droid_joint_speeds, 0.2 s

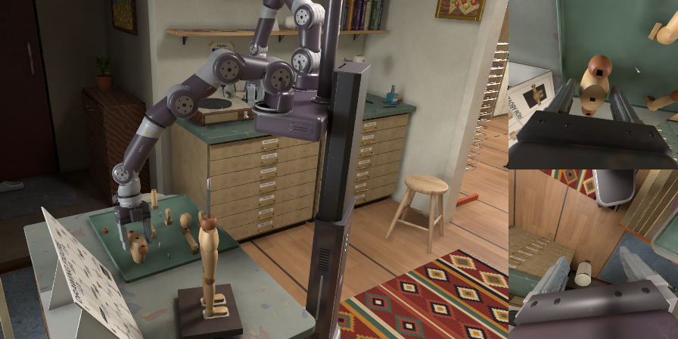R joints 20 3 36 121 0 20 -20, 306 -277 359, 0 0 -100, 0 100 0, 94. L joints 41 79 35 33 -22 39 125, 362 519 69, -21 13 -97, -54 -84 0, 63. Torso joints 980. Base. Camera -376 1427 799, 34 -86 -39, -92 -38 4

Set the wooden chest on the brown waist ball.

[0.00, 0.00, 0.00, 0.00, 0.00, 0.00, 0.00, 0.00, -0.01, 0.02, -0.01, -0.01, 0.00, 0.01, 0.00, 0.33, 0.000, 0.000, 0.000, 0.00]
